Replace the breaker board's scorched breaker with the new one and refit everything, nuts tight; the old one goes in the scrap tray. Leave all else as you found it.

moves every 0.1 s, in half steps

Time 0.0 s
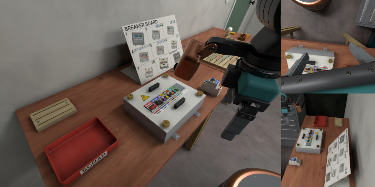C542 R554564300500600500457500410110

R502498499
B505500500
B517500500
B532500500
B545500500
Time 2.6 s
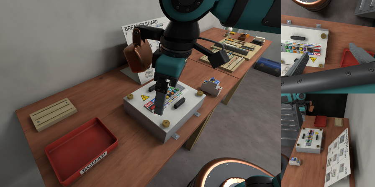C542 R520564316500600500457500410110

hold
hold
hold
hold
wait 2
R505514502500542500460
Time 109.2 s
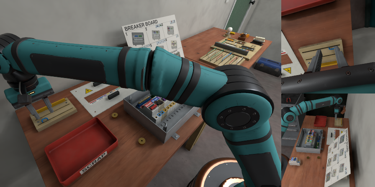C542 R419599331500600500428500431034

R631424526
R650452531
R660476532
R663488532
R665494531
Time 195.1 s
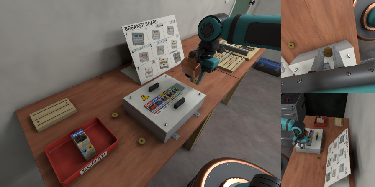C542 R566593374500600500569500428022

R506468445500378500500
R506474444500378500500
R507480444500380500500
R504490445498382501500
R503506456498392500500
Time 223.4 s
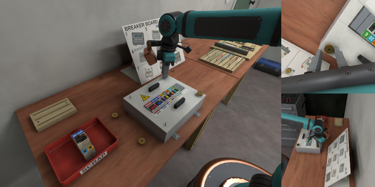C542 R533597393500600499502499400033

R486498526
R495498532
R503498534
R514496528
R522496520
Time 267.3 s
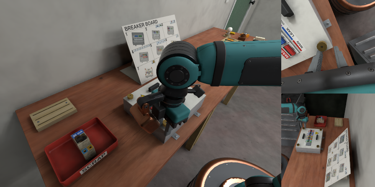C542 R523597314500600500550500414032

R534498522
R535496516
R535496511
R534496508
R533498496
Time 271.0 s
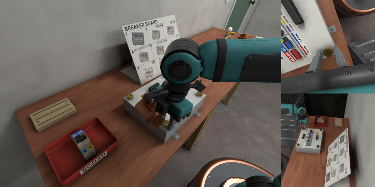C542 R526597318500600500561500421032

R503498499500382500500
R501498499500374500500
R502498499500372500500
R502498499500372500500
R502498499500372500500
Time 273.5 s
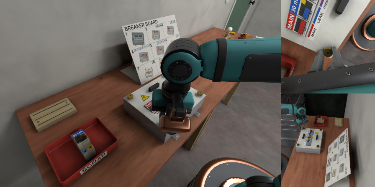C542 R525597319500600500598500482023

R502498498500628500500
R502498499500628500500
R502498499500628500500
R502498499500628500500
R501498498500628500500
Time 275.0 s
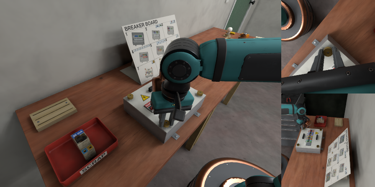C542 R525597318500600500400500490023

R502498498502596500500
R502498500502580500500
R502498500500552500500
R502498500500528500500
hold
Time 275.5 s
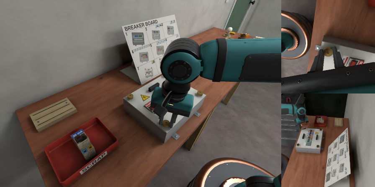C542 R525597318500600500406500533024

hold
hold
R502498499500550500500
R502498499500594500500
R502498499500618500500
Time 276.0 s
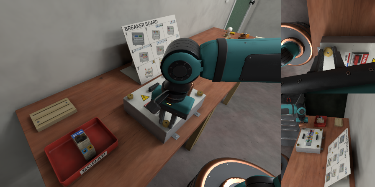C542 R526597318500600500421500562024

R502498499500612500500
R501498499500594500500
R503498500500574500515
R503498499500548500500
hold
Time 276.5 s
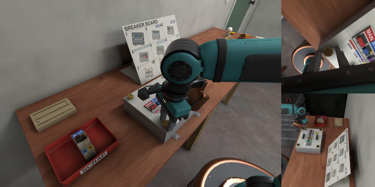C542 R526597318500600500467500594038

R502498501500508500500
hold
hold
hold
R501488498
R501474498
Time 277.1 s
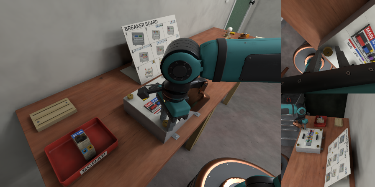C542 R526597319500600500469500595038

R503452499
R503430499500500500540
R503410499500500500540
R502400501500500500540
R502404501500500500519
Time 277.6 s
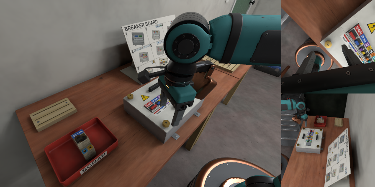C542 R526582318500600500469500595079

R502418501
R501440498
R501462498
R503480499
hold
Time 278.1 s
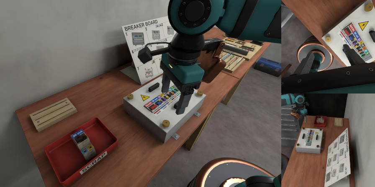C542 R525570318500600500469500595080

hold
hold
hold
hold
hold
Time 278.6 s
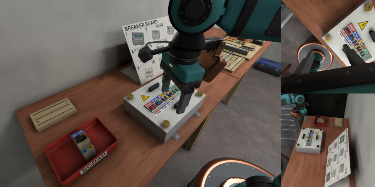C542 R526569318500600500469500595080

hold
hold
hold
hold
hold
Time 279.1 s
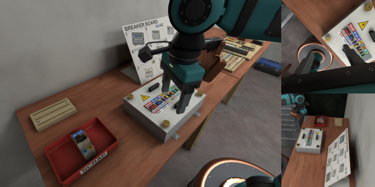C542 R526569318500600500469500595080

done
